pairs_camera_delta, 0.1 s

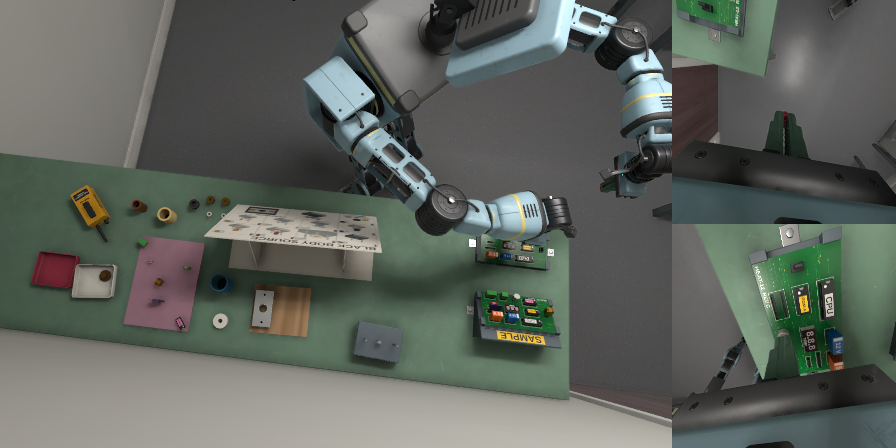R 542 23 1264, 0 23 97, -12 97 -23, 0. L 756 -103 1196, 0 23 97, 10 -97 23, 5. Base. Camera 1302, 0 -23 -97

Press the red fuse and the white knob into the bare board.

R: position x=+0 y=+0 z=+2 rotation rx=+0.1 ry=-0.1 rz=+0.0 grip=+1 | L: position x=+0 y=+0 z=+0 grip=-4 | base forward=+0 left=+0 turn_left=+0.0
